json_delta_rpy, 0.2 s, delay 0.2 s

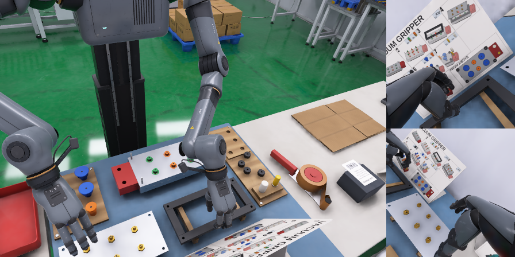R 558 -286 192, 0 1 -100, 97 25 0, 96, tips 17 -13 122, 29 106 123, 6 107 125, -18 107 121. L 640 72 88, -1 0 -100, -100 2 1, 37, tips 17 -20 123, 26 -74 125, 6 -74 125, -13 -40 67. Base. Camera 937 -230 821, -62 39 -68, 46 88 9

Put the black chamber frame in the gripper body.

{"left": {"position": {"x": 0.0, "y": 0.0, "z": -2.8}, "rotation": {"roll": -0.1, "pitch": 0.1, "yaw": 0.1}}}
